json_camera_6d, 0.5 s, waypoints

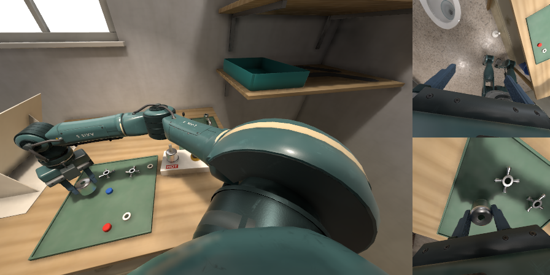R -421 163 476, 0 79 62, 61 -49 62, 45. L -380 233 -65, 0 79 61, 49 -53 69, 110. Base. Head -61 38. Camera 1306, 0 -79 -61
{"right": {"position": [-0.421, 0.163, 0.476], "rotation": [-0.792, -0.375, 0.481, 0.610, -0.488, 0.624], "gripper": 0.045}, "left": {"position": [-0.380, 0.233, -0.065], "rotation": [-0.870, -0.302, 0.389, 0.493, -0.535, 0.687], "gripper": 0.110}, "base": [0.000, 0.000, 0.000], "head": [-1.056, 0.661]}

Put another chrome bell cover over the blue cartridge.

{"right": {"position": [-0.248, 0.086, 0.493], "rotation": [-0.792, -0.371, 0.485, 0.611, -0.487, 0.624], "gripper": 0.036}, "left": {"position": [-0.380, 0.233, -0.065], "rotation": [-0.870, -0.302, 0.389, 0.493, -0.534, 0.687], "gripper": 0.110}, "base": [0.000, 0.000, 0.000], "head": [-1.055, 0.661]}
